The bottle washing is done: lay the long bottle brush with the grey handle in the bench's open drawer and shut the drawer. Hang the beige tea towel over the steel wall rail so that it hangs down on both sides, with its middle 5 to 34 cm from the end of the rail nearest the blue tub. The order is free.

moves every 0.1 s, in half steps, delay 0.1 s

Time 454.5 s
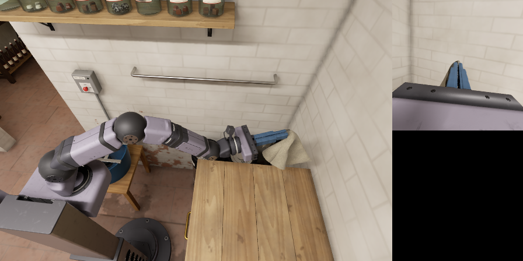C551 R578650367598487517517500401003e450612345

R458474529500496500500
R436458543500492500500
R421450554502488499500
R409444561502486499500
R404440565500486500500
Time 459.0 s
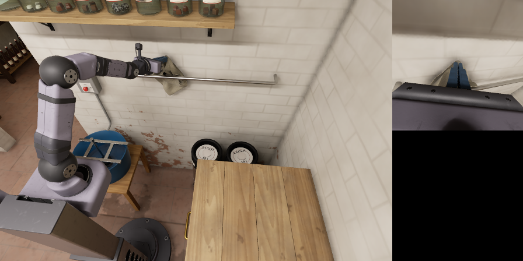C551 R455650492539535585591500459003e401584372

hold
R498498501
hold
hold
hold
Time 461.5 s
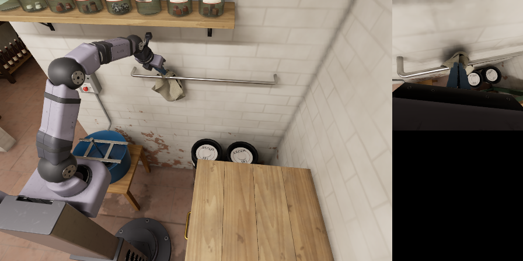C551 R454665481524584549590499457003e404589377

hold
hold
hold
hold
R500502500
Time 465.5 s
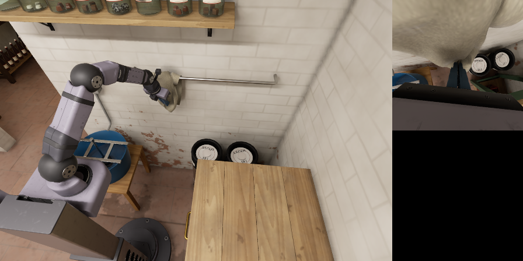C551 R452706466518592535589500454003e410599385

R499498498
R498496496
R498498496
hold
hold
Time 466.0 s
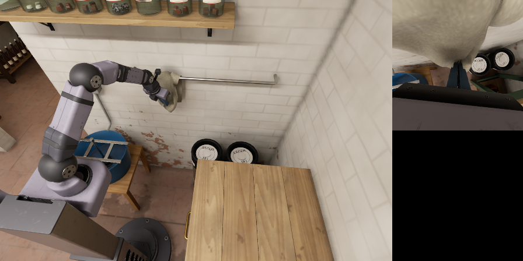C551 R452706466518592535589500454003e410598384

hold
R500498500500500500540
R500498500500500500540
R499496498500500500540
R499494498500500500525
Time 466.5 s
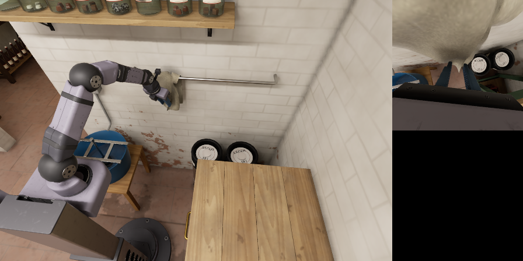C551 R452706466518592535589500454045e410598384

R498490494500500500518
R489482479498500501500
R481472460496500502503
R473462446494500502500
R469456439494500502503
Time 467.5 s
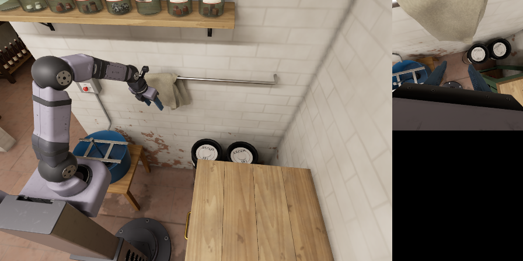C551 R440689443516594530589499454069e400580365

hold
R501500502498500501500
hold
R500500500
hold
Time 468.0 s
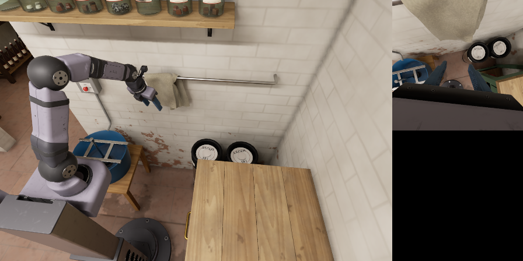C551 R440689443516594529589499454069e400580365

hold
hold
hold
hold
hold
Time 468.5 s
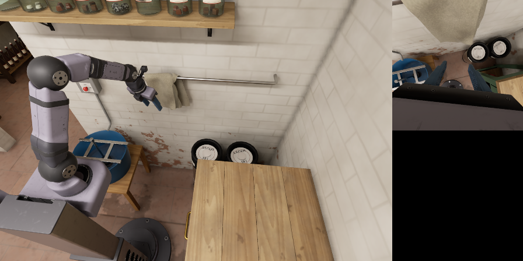C551 R440689443516594529589499454069e400580365

hold
hold
hold
hold
hold
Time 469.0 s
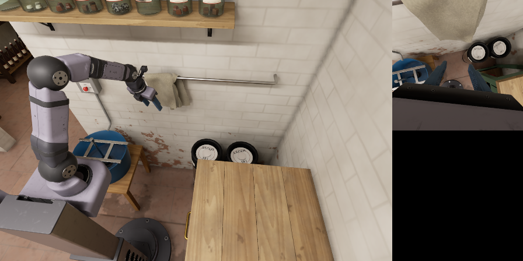C551 R440689443516594529589499454069e400580365

hold
hold
hold
hold
hold
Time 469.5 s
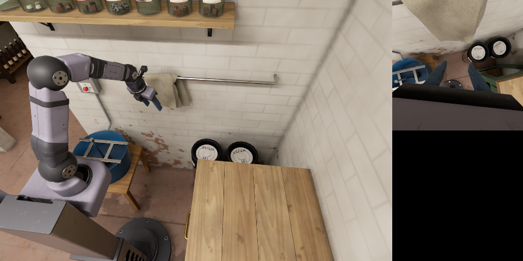C551 R440689443516594529589499454069e400580365

hold
hold
hold
hold
hold
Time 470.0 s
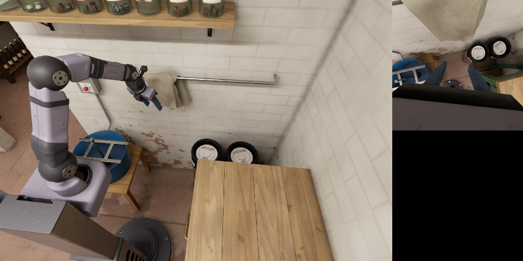C551 R440689443516594529589499454069e400580365

done
